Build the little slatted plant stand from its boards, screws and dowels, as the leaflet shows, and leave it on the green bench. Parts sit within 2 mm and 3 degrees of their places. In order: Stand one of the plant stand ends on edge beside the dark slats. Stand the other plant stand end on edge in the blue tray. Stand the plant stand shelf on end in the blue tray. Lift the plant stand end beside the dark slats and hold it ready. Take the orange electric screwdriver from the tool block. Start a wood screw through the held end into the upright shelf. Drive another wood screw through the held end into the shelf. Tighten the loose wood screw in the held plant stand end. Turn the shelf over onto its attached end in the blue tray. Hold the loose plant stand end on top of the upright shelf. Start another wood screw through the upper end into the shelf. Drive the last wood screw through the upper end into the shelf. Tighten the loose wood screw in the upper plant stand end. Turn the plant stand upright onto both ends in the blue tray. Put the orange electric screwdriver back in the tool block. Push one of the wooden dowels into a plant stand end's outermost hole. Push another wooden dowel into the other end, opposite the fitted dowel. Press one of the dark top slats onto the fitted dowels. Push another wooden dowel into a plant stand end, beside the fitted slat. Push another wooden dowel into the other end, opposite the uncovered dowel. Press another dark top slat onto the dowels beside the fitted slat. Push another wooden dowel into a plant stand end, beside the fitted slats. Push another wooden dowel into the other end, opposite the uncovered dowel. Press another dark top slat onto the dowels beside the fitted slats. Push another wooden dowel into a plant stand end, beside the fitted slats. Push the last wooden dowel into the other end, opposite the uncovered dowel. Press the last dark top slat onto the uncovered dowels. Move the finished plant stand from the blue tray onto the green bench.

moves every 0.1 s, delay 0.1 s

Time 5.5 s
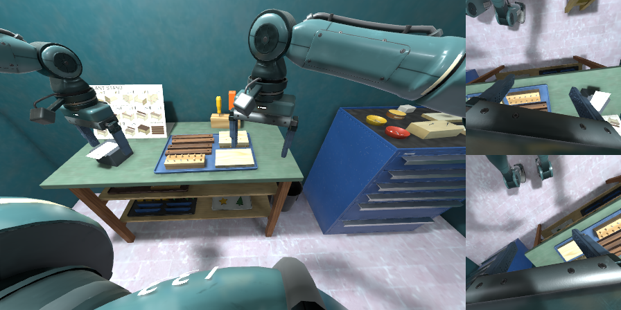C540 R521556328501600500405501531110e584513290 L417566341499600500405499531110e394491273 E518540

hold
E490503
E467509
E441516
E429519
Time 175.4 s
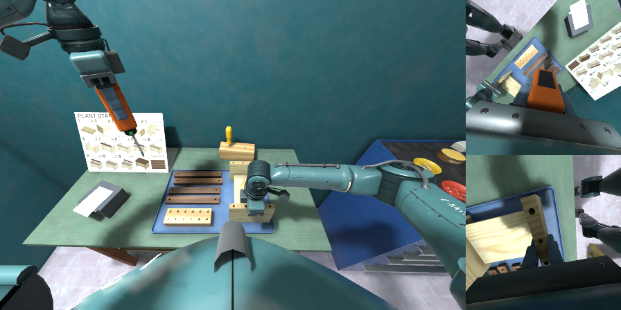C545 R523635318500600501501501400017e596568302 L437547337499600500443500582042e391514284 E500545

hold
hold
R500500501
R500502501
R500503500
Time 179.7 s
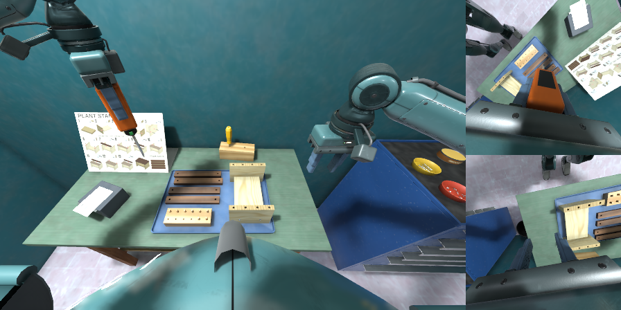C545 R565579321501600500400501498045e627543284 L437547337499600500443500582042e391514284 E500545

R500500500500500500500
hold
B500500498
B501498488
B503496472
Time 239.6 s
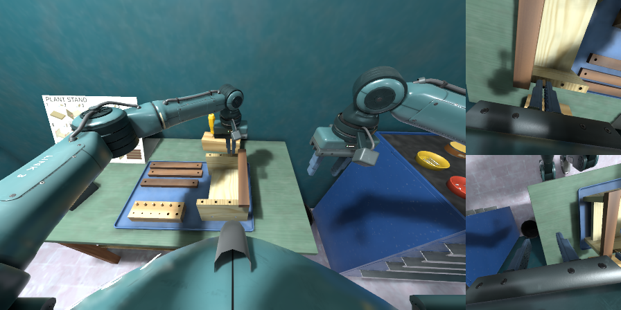C545 R565580319500600500400500501050e629538282 L502602363500600501400500501006e445544315 E500545

L500500500
L500500500500500500510
hold
hold
hold
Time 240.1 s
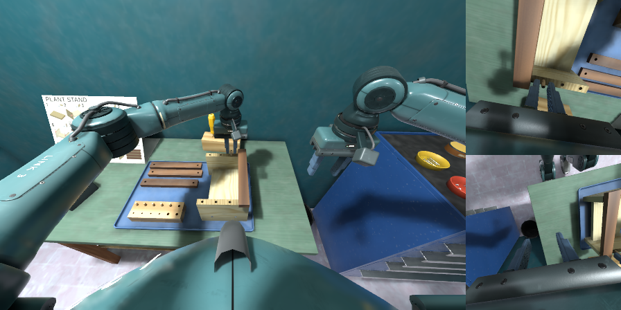C545 R565580319500600500400500501050e629538282 L502602363500600501400500501016e444544315 E500545

hold
L500498500
L500494500
L500491500
L500491500
L500494500
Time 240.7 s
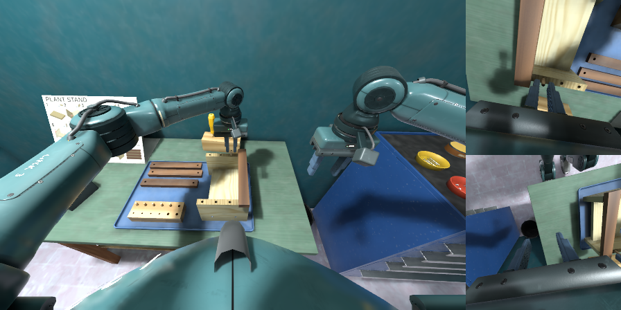C545 R565580319500600500400500501050e629538282 L502600363500600501400500501016e444543315 E500545

L500497500
hold
hold
L500501500500500500484
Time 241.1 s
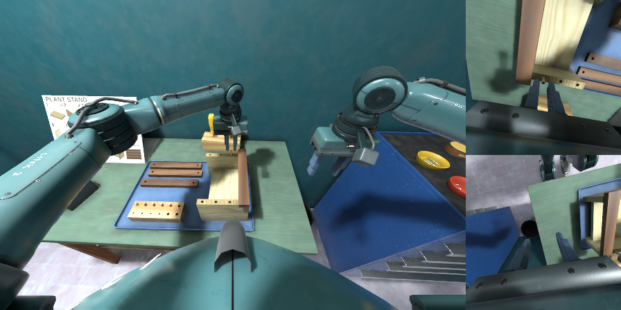C545 R565580319500600500400500501050e629538282 L502598363500600501400500501016e444542315 E500545

L500502499
hold
L500502499
L500504499
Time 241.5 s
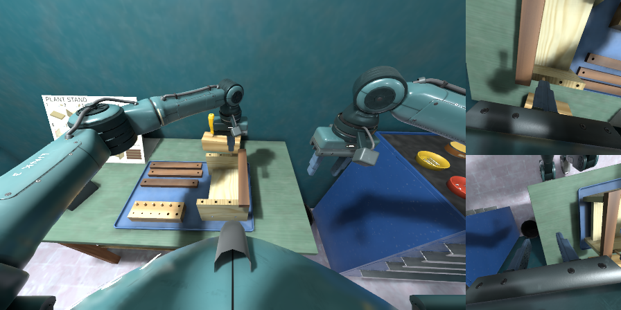C545 R565580319500600500400500501050e629538282 L502599363500600501400500501000e444543315 E500545

L500506499
L500508499
L501511499
L501515499
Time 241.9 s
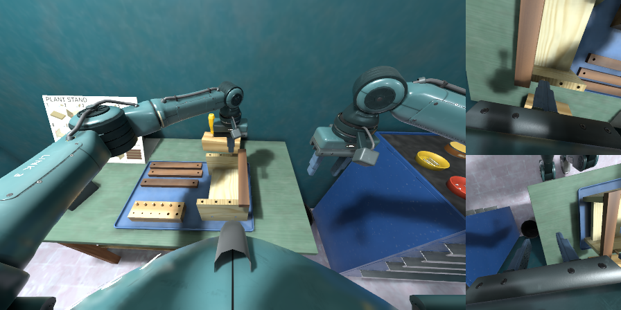C545 R565580319500600500400500501050e629538282 L502601363500600501400500501000e444544316 E500545

L501518498
L500520498
L500523498
L500526497
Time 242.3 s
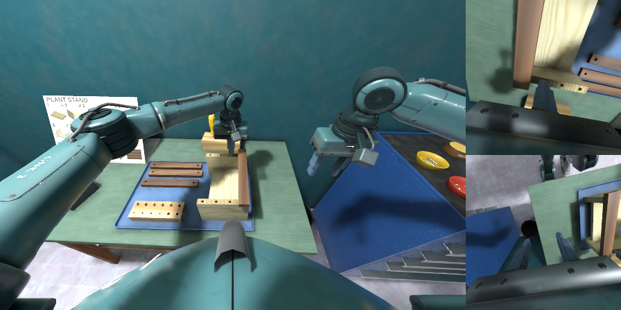C544 R565580319500600500400500501050e629538282 L502603363501600502400501501000e444545316 E500545

L501527497
L501526497
hold
hold
L500513497497500500520
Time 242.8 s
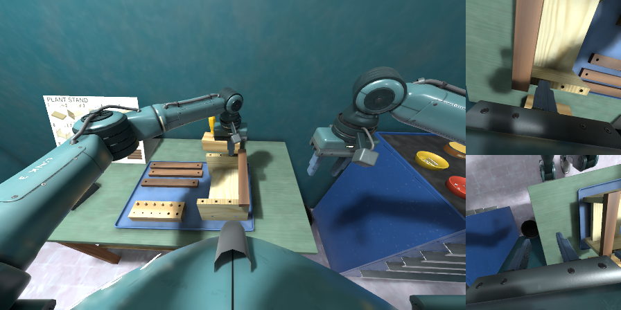C544 R565580319500600500400500501050e629539283 L502604364501600503400501501000e444546316 E500545

L499501496
L493485492e490489501
L485470486
L473475475
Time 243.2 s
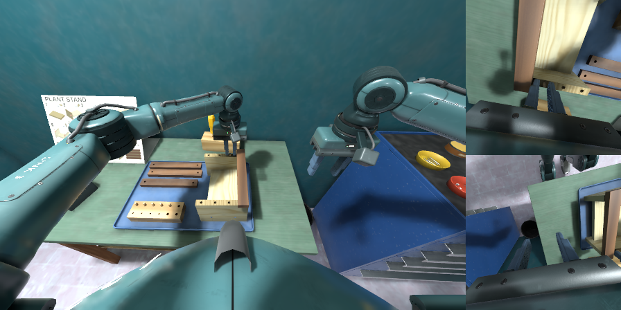C545 R565580319500600500400500501050e629538281 L501602361500600500400500501020e441544315 E500545

L462491466
L456499462
L455500460
L456501460e450497476
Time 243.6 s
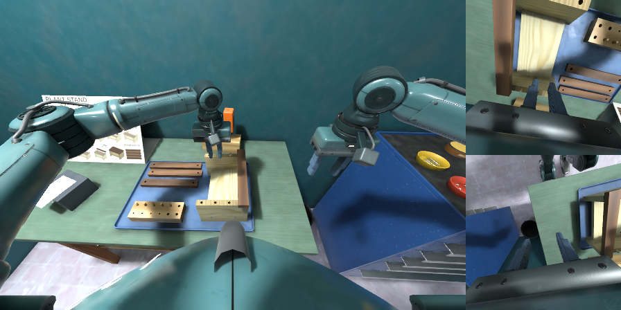C545 R565580319500600500400500501050e629538282 L486595347501600501400501501020e421542310 E500545

L456501460499500501500
L456504461
L457509463
L460522469
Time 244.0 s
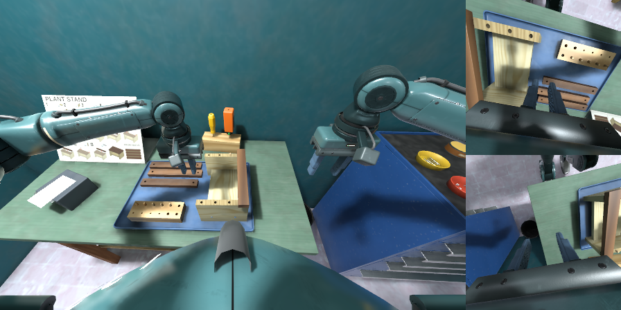C545 R565579319500600500400500501050e629538282 L467595330500600501400500501020e400541298 E500545

L465535478
L474542488
L483543496500500500500
L489534500
